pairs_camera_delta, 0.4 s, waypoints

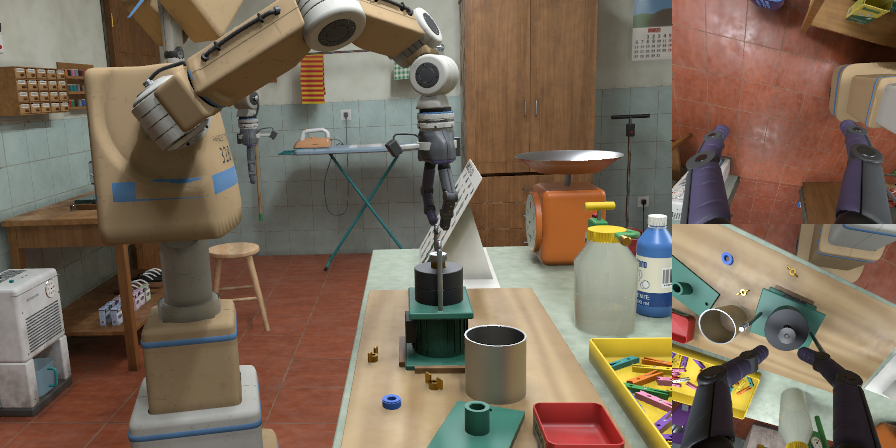R 172 -9 1130, 6 98 18, -24 -16 96, 33, tips 0 -26 145, 0 24 146. L -259 -146 2073, 5 98 19, 15 18 -97, 126, tips 0 75 146, 0 -74 147. Base. Camera 470, -5 -98 -19

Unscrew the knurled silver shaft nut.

R: position x=+0 y=+31 z=+10 rotation rx=+0.5 ry=+0.7 rz=+0.4 grip=+2 thumb thumb_x=+0 thumb_y=+0 thumb_z=+0 index index_x=+0 index_y=+2 index_z=+1 | L: position x=+1 y=-1 z=-2 | base forward=+0 left=+0 turn_left=+0.0
